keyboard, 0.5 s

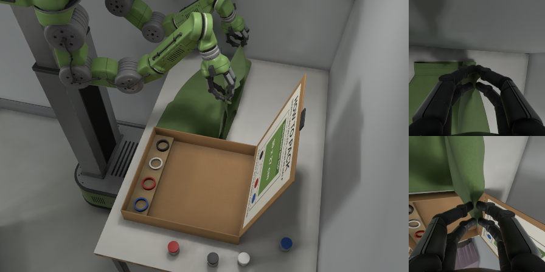R 72 962 891, 35 90 -26, 92 -38 -12, 1, tips 18 -12 146, 18 5 147, -18 8 148, -18 -8 148. L 156 1068 1292, 41 90 15, 90 -37 -21, 0, tips 18 3 148, 18 -7 149, -18 -14 145, -18 4 146. Base. Camera 1220, 0 80 60, 100 0 0

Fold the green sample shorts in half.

R> d4 f9 s1 x1 L> d9 f4 s2
